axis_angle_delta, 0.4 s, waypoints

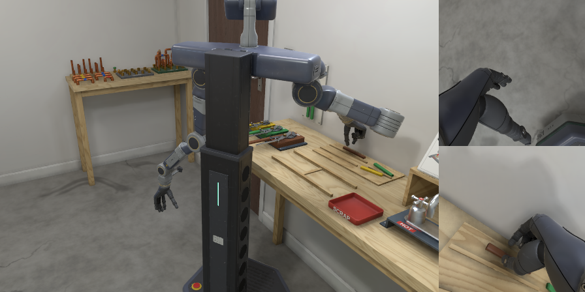R 486 -311 904, 0 0 -100, 86 -51 0, 10, tips 15 29 125, 15 64 125, 6 44 74, -10 40 66, -22 39 59. L 107 468 496, -9 -47 -88, -15 -87 48, 96, tips 15 12 123, 21 -106 124, 4 -106 125, -13 -107 122, -28 -104 102. Base. Camera -1210 -629 1612, 78 47 -41, 52 -86 0

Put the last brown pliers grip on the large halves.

right position: 0.6 1.3 -3.2; rotation: 0.25 0.71 0.66 0.1; gripper: 1.0; thumb: 0.0 0.0 0.0; index: 0.0 0.1 0.1; middle: 0.0 0.0 0.0; ring: -0.1 0.0 -0.1; little: 0.0 0.0 0.0
left position: 0.0 0.1 0.0; rotation: -1.00 0.03 -0.06 0.1
base: 0.0 0.0 0.0
